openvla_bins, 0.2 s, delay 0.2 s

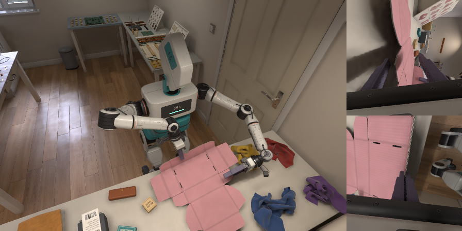R 49 244 1095, 22 76 60, -36 -51 78, 3. L 297 347 1053, -89 46 -1, -23 -44 -87, 80. Base. Camera 1054, 2 -72 -69

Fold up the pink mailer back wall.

128 130 131 124 126 130 0 123 115 111 108 137 138 123 128 128 128
